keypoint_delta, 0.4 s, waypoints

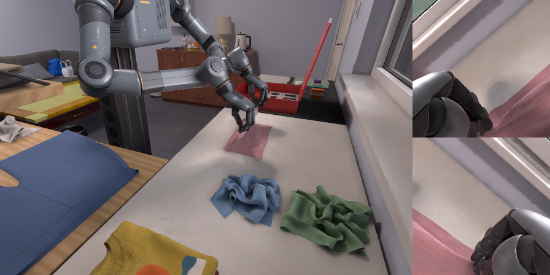R 126 338 721, 2 100 0, 92 -2 -39, 0, tips 16 46 120, 24 55 124, 6 55 124, -13 50 121. L 221 338 948, 1 100 -2, -90 1 45, 0, tips 13 -51 119, 24 -48 122, 6 -58 125, -13 -50 121. Base. Camera 1199, 0 47 88, 100 0 0

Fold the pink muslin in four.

R524515490497500501497501502t506525486i498483492m500492496r500500500 L522515490498499501498500501t508478487i499513493m500512494r500500500 B500500500
